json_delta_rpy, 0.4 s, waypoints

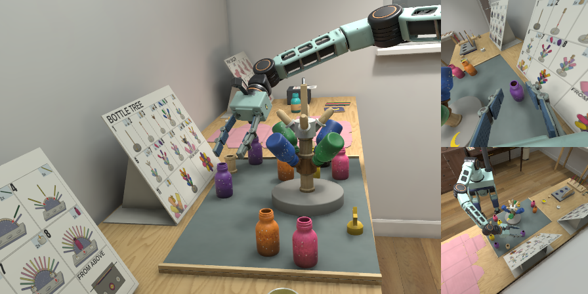R 679 279 122, -1 82 -58, 100 1 0, 60. Base. Camera 58 1218 458, 55 -79 -28, -83 -55 -8

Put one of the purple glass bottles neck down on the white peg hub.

{"arm": {"position": {"x": -0.9, "y": 34.6, "z": -65.6}, "rotation": {"roll": 0.0, "pitch": -0.3, "yaw": -0.3}}}
